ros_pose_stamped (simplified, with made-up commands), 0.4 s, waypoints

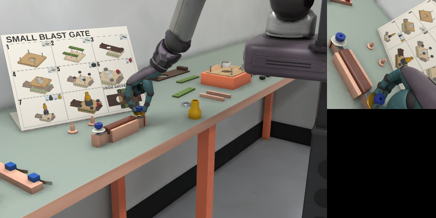R 448 184 63, 0 0 -100, 96 27 0, 13, tips 15 32 124, 24 60 125, 7 61 125, -10 43 56, -22 42 51. Base. Camera -133 1173 448, 43 -84 -32, -89 -45 0
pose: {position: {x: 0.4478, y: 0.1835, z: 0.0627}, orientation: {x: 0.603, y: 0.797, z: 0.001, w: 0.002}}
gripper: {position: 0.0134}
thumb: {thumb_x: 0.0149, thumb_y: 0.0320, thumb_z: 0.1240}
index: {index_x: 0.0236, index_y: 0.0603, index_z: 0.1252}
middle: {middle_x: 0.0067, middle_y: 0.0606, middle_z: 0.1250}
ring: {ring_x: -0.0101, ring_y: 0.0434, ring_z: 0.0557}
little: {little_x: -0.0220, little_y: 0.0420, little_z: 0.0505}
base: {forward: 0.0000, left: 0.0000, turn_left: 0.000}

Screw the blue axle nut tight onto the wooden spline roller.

pose: {position: {x: 0.4483, y: 0.1845, z: 0.0630}, orientation: {x: 0.527, y: 0.850, z: 0.000, w: 0.002}}
gripper: {position: 0.0153}
thumb: {thumb_x: 0.0148, thumb_y: 0.0298, thumb_z: 0.1241}
index: {index_x: 0.0237, index_y: 0.0625, index_z: 0.1252}
middle: {middle_x: 0.0069, middle_y: 0.0627, middle_z: 0.1251}
ring: {ring_x: -0.0104, ring_y: 0.0428, ring_z: 0.0560}
little: {little_x: -0.0216, little_y: 0.0420, little_z: 0.0505}
base: {forward: -0.0001, left: 0.0000, turn_left: 0.000}
